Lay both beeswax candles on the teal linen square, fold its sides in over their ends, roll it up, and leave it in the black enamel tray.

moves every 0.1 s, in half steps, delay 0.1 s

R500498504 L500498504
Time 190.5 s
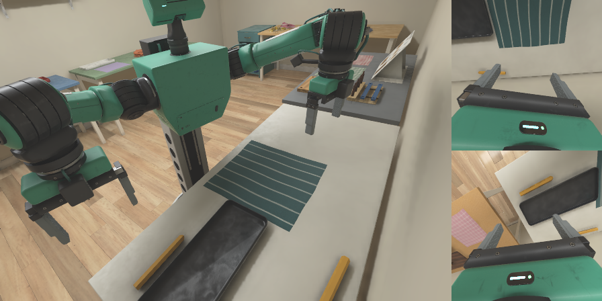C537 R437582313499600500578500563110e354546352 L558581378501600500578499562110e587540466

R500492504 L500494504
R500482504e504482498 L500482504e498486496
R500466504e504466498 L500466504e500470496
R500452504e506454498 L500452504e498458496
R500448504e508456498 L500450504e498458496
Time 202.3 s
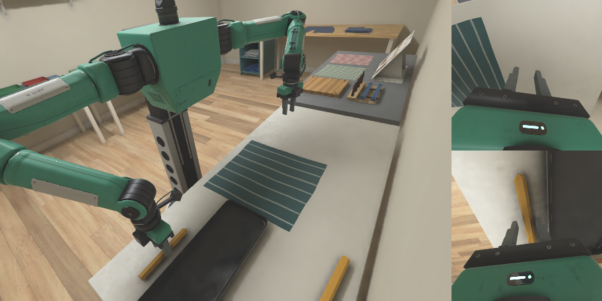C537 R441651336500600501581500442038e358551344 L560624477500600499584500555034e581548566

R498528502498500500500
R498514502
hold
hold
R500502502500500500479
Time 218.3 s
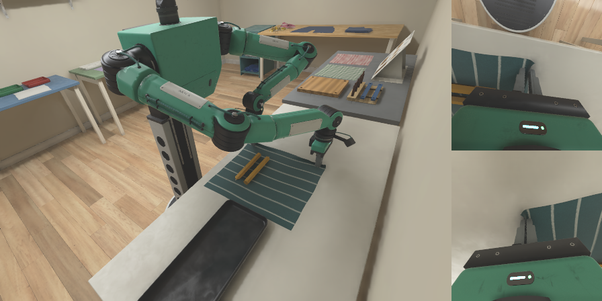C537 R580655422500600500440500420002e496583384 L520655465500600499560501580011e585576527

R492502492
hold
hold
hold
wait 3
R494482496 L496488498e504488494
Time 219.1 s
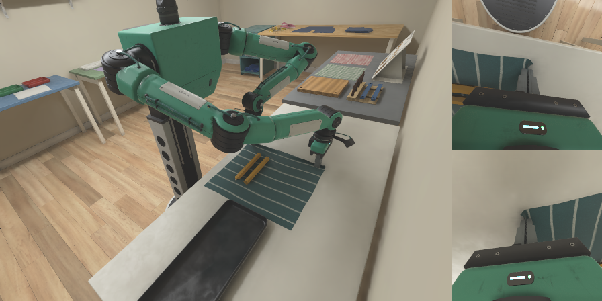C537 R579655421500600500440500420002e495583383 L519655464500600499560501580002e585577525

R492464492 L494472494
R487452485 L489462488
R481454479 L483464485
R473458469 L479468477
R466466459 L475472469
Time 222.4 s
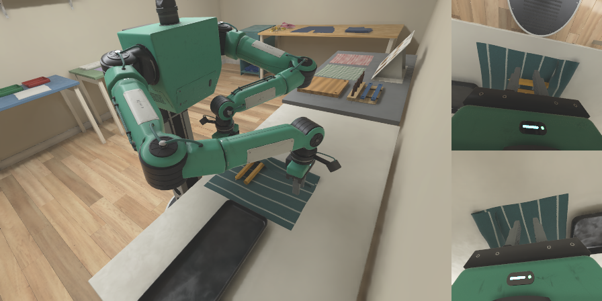C537 R545640375500600500440500420032e460574344 L488640422500600500560500580031e568577474

R441500424 L436500417e433500425
R449508434 L445506426
R460516446 L453516440
R474530465 L470530461
R487536485500500500503 L485538481500500500503
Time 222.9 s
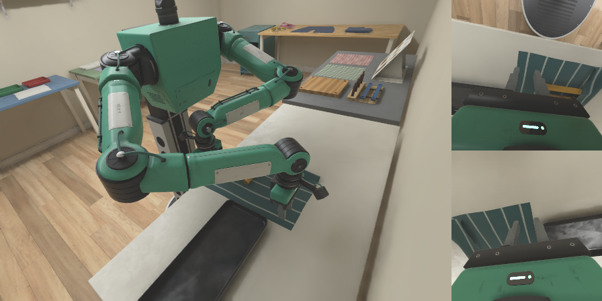C537 R532643356500600500440500420032e443573336 L472643402500600500560500580032e550579455

R496524498 L496526496
R498508500 L500508502498500500500
R498498502498500500500 L500500504
hold
hold
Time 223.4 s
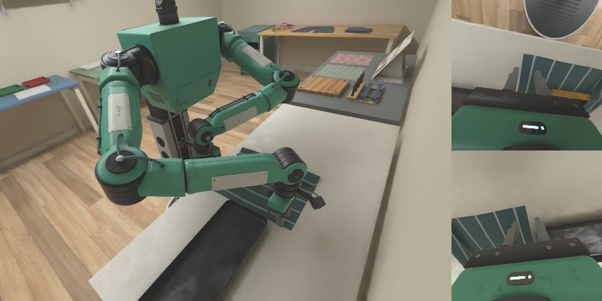C537 R531648355500600500440500420035e441575336 L471647400500600499560500580035e547582454

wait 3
R502496504 L500498504
hold
L500498504
L500498504
hold
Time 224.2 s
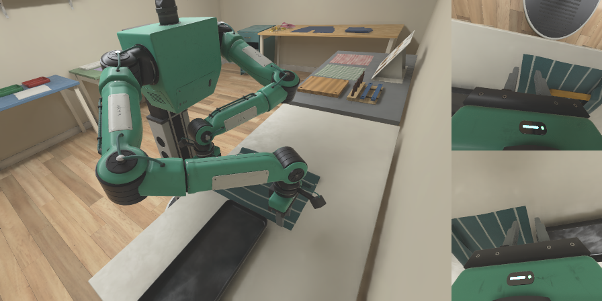C537 R531648355500600500440500420035e441575336 L471647400500600499560501580035e547582454

R500502504 L500502502
R504518510 L498520502
R509534516 L496538504
R507536512 L498538504e494516502
R502530508 L500530502e494510500
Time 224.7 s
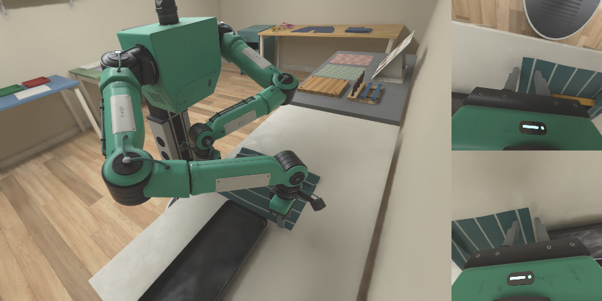C537 R532653357500600500440500420035e443577337 L471653401500600499560500580035e546585454

R500516502 L498516502
hold
hold
hold
R500502506500500500491 L502504506500500500491
R502502510500500500483 L506502510500500500482
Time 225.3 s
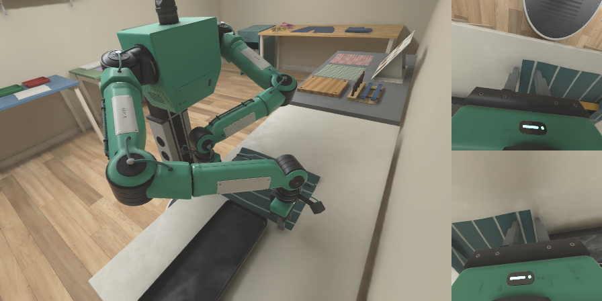C537 R533655357500600500440501420035e443579338 L471655400500600499560500580035e546586454

R505502512 L509502512
R504502510498500502491 L506502510498500502492
R506502510 L507502512
R506502510500500500495 L507502512500500500495
R505502512 L507502512
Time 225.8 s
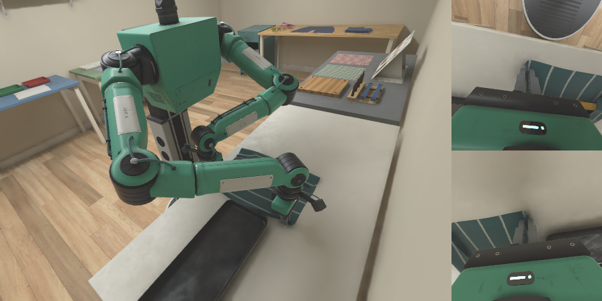C537 R534655359500600500440500420007e445580339 L472655402500600499560501580008e548586456

R505502512 L506502510
L504502508
hold
L502502506
hold
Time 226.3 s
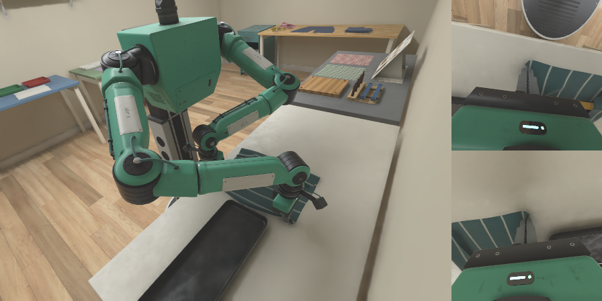C537 R535655360500600500440501420002e446580339 L473655404500600499560501580002e549586457

hold
hold
hold
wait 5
R502482506 L502484506
R504464510 L504468508
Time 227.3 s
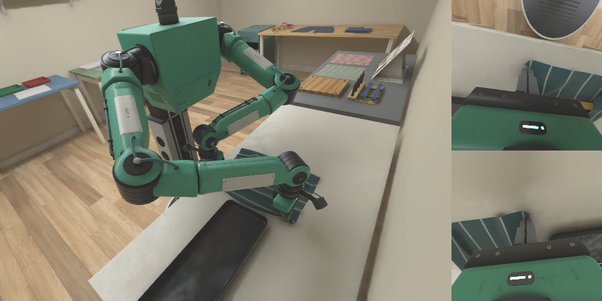C537 R535655360500600500440501420002e446580339 L474655404500600499560501580002e549586457

R511452516 L509462514
R515452525 L511464520
R524458537 L517468527e527476513
R532464545 L522472535e531480521
R538476552 L528482539e535488529
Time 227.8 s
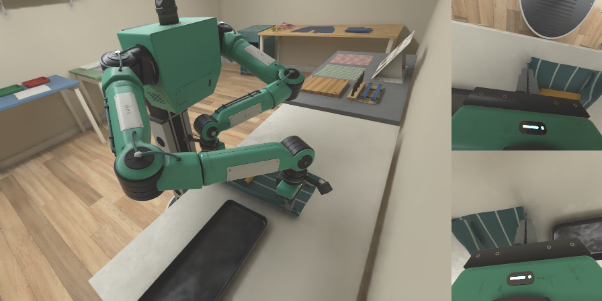C537 R539645365500600500440501420002e450576340 L476647408500600499560501580002e554581459

R540490556 L530492543
R540506554 L530504541
R534518547 L526512537
R526528537 L519520529
R519532525 L513524521
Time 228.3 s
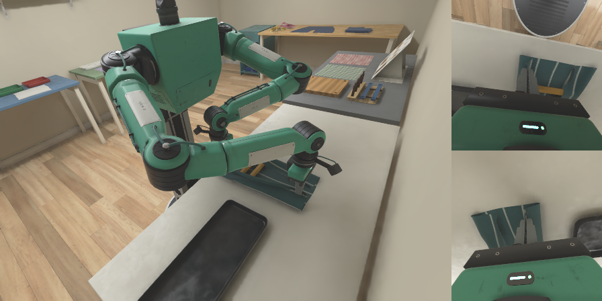C537 R549644379500600500440500420002e462577346 L484646418500600499560501580002e562580467

R511534518 L507524514
R505532512498500500518 L502522508500500500518
R502520506 L500516506
R500508502 L500508504
hold
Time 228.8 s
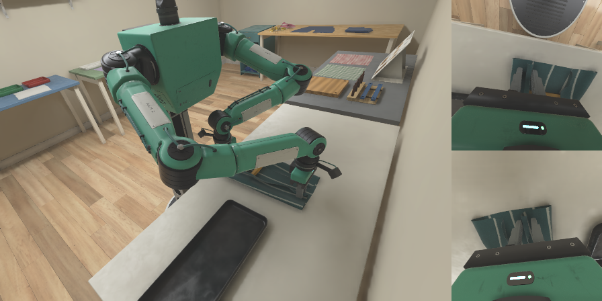C537 R552652383500600500440499420020e466581350 L486652421500600500560500580020e563583471

R498500502
hold
hold
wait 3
R496498502
hold
